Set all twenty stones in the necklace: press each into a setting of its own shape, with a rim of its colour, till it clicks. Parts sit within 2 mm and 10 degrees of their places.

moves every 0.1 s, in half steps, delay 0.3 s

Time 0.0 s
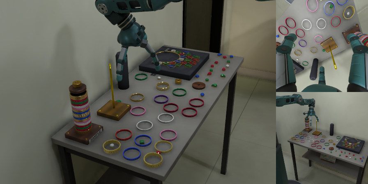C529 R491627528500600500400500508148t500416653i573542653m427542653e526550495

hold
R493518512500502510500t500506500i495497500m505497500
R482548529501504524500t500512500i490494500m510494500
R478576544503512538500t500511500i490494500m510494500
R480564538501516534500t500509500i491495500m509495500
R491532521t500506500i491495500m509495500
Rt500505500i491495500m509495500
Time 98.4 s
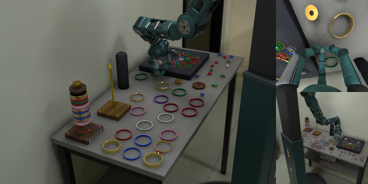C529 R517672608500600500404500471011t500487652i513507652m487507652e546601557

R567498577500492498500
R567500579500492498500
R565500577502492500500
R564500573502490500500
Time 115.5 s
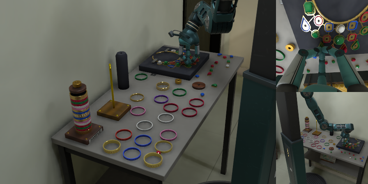C529 R552668623500600501589500545000t500493652i507504652m494504649e571602566

R491484495498498498500
R473468468502490498500t500506497i492495495m506497498
R455462432510480498500t500507496i490495495m508495496
R444472401514472498500t500508496i489494494m509495495
R454484412512474498500t500509495i488493493m510494494
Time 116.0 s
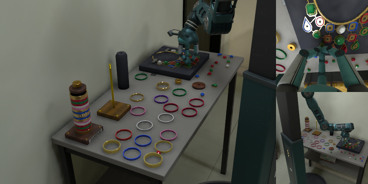C529 R549664621500600501588499548000t500493653i507504652m493504651e570603562

R475496455t500510495i487493492m511494494
Rt500511494i487492491m512493493
Ri485492491m513493492
Rt500508496i490494494m508495495
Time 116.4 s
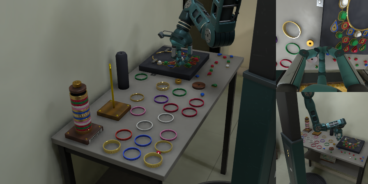C529 R541660605501600509579494561000t500493652i506504653m493504651e569608548

Rt500503499i496498498m502499499
Rt500503498
R494500489500496500500t500503498
R480506463502486500500
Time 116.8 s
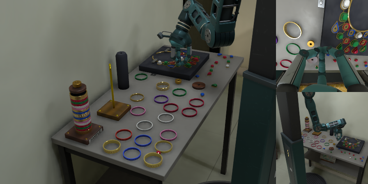C529 R541661606501600508579494561000t500493653i507504653m493504652e569608547

R464510435504476497500
R454510412504468497500
R450510398504464497500
R449510395501462496500
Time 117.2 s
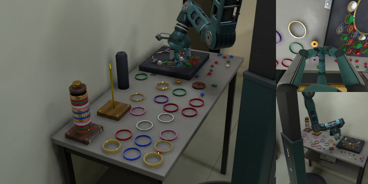C529 R537662598501600510573493568000t500492653i507504653m493504652e569609542

R450510397499460496500
R452510398500458498500
R455510396500458498500
R457508395500460498500
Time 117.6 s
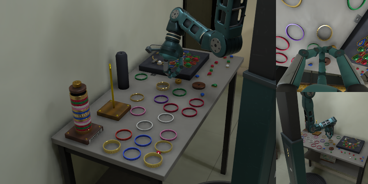C529 R527663579501599512555489583000t500492653i507504653m493504652e571610533

R459508393500460498500
R465508392500458498500
R471506391499458496500m504498498
R475506389499458496500
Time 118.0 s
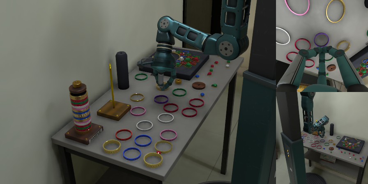C529 R517665554499599513523487596000t500492653i507504653m493504652e576610527

R479508388500458498500
R485508387500458498500
R488506386502458498500
R490506386502458498500
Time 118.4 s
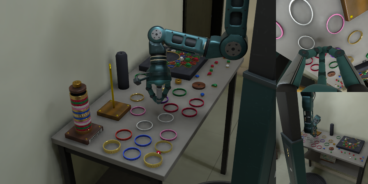C529 R512666534498599514496486599000t500492653i507504653m493504652e577610528

R492506386502458498500
R494506386502458498500i496498497
R496506383504458497500
R498506383504458497500
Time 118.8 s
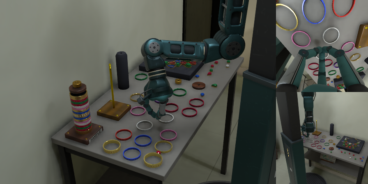C529 R510668507495599516462483591000t500492653i507504653m493504652e570610529

R497504391504462499500
R498502411502468500500
R500502437502478498500
R499500470500488498500
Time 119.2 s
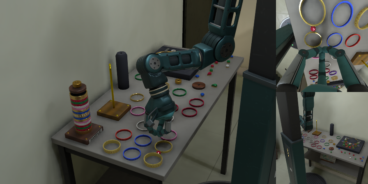C529 R509669483491598518437480575000t500492653i507504652m493504652e559608521

R499500492
hold
R500500502
hold
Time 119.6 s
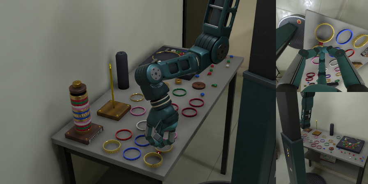C529 R509670475489598518429480567000t500492653i507504652m493504652e555607516

hold
hold
R497512496
R495524495
R495524497
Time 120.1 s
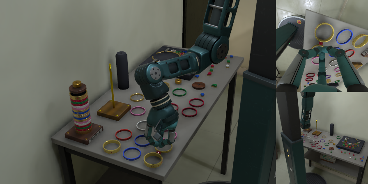C529 R509670475490598518429480567000t500492653i507504652m493504652e555607516

R498518500
R498514502
R497510505
R489504506
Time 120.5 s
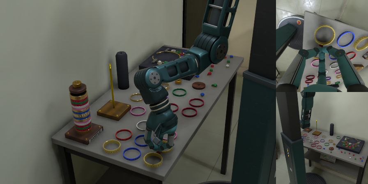C529 R509673474490598518429480568000t500492653i507504652m493504652e554607515

R479502511
R476502512
R476502514
R476500514
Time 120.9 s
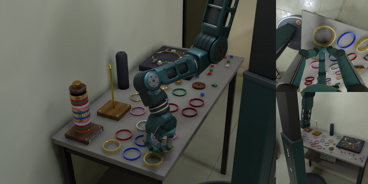C529 R508675475490598518429480568000t500493652i507504652m493504652e554607515

R478500514
R485500508
hold
hold
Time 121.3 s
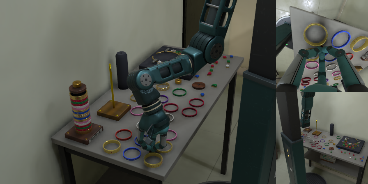C529 R502675478490598518429480568000t500493652i507504652m493504652e550606515

hold
hold
hold
R504482497t500502498i497498498m503498498
R505464493500506500500t500496499i502501499m498501499
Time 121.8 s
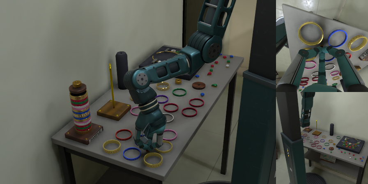C529 R500675479490598518429480568000t500493652i507504652m493504652e550605515

R501464494494530501500t500490500i508505500m493504500
R498474498488556500500t500489501i509505501m492505501
R498484502486574500500
R500492502486578502500t500497500
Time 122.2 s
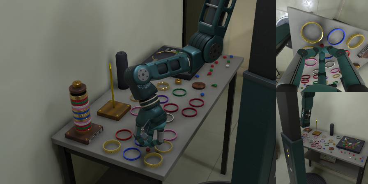C529 R501670478491598517435481574005t500488652i509505652m491505651e551606516

R498498502488580502500
R498502502488580502500
R498504502490580504500t500501500
R500506502492580503500
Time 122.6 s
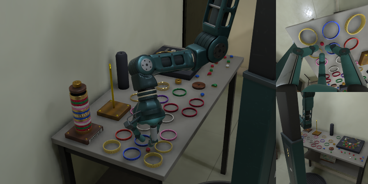C529 R501668478497599511478489597020t500481652i516509653m485509652e556608520

R500504502492578503500
R500504502492574503500
R500504500492560503500
R500504500494542503500
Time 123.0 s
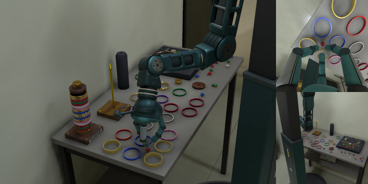C529 R501669478501600504542496591020t500482652i516509653m485509652e565609525

R500502500498522500500
hold
R500500500500500500500
hold
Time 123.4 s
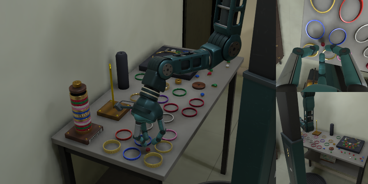C529 R500669478500600500569500572020t500482652i516509653m484509652e568610526

hold
hold
hold
R499506504500480500500
R497512507500464500500
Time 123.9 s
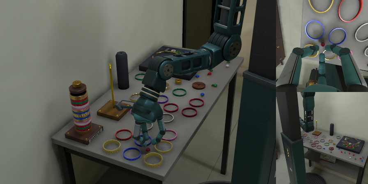C529 R500669478500600500569500572020t500482652i516509653m484509652e568610526

R497520505500474500500
R498524502500490500500
R500528502
R502528500
